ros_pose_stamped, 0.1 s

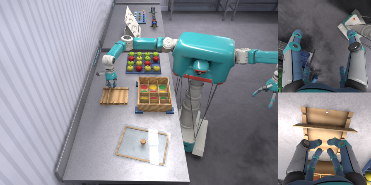R 461 -574 113, 1 1 -100, -93 36 -1, 22, tips 0 -18 123, 18 0 123, 0 18 123, -18 0 124. L 467 387 296, 1 0 -100, 0 -100 0, 126, tips 0 73 123, 73 0 123, 0 -73 123, -73 0 123. Base. Camera 1463 3 1067, -70 -26 -67, -34 94 0
right_pose: {position: {x: 0.4608, y: -0.5739, z: 0.1128}, orientation: {x: -0.568, y: 0.823, z: 0.001, w: 0.007}}
right_gripper: {position: 0.0221}
right_thumb: {thumb_x: 0.0000, thumb_y: -0.0177, thumb_z: 0.1233}
right_index: {index_x: 0.0181, index_y: 0.0000, index_z: 0.1232}
right_middle: {middle_x: 0.0000, middle_y: 0.0178, middle_z: 0.1233}
right_ring: {ring_x: -0.0180, ring_y: 0.0000, ring_z: 0.1236}
left_pose: {position: {x: 0.4670, y: 0.3874, z: 0.2955}, orientation: {x: 1.000, y: 0.000, z: 0.003, w: 0.001}}
left_gripper: {position: 0.1261}
left_thumb: {thumb_x: 0.0000, thumb_y: 0.0727, thumb_z: 0.1231}
left_index: {index_x: 0.0728, index_y: 0.0000, index_z: 0.1231}
left_middle: {middle_x: 0.0000, middle_y: -0.0728, middle_z: 0.1231}
left_ring: {ring_x: -0.0728, ring_y: 0.0000, ring_z: 0.1231}
base: {forward: 0.0000, left: 0.0000, turn_left: 0.000}

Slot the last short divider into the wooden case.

right_pose: {position: {x: 0.4676, y: -0.5931, z: 0.1004}, orientation: {x: -0.531, y: 0.847, z: -0.004, w: 0.010}}
right_gripper: {position: 0.0217}
right_thumb: {thumb_x: 0.0000, thumb_y: -0.0179, thumb_z: 0.1235}
right_index: {index_x: 0.0180, index_y: 0.0000, index_z: 0.1232}
right_middle: {middle_x: 0.0000, middle_y: 0.0181, middle_z: 0.1234}
right_ring: {ring_x: -0.0179, ring_y: 0.0000, ring_z: 0.1237}
left_pose: {position: {x: 0.4673, y: 0.3874, z: 0.2954}, orientation: {x: 1.000, y: 0.000, z: 0.002, w: 0.001}}
